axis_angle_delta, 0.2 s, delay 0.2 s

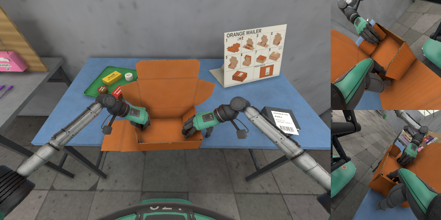R 399 -140 32, 1 8 -100, -2 100 8, 82, tips 15 1 126, 20 95 127, 4 100 126, -13 95 122, -28 96 106. L 450 108 18, 15 0 -99, 2 100 0, 0, tips 15 -38 124, 20 -50 125, 5 -50 125, -12 -49 121, -27 -48 109. Base. Head 0 48. Camera 97 0 577, 63 0 -77, 0 -100 0

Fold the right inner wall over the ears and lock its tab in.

right position: 0.2 -0.4 0.1; rotation: -0.48 0.85 0.21 0.2; gripper: 8.1; thumb: 0.0 0.0 0.0; index: 0.1 0.2 -0.1; middle: 0.0 0.0 0.0; ring: 0.0 0.0 0.0; little: 0.0 0.1 0.0
left position: -0.1 0.3 -1.4; rotation: 0.69 0.72 0.08 0.8; thumb: 0.4 -3.1 -1.5; index: -0.1 1.4 -0.7; middle: -0.1 0.6 -0.3; ring: 0.0 0.4 -0.1; little: 0.0 0.1 0.0
base: 0.0 0.0 0.0
head: 0.0 -0.1
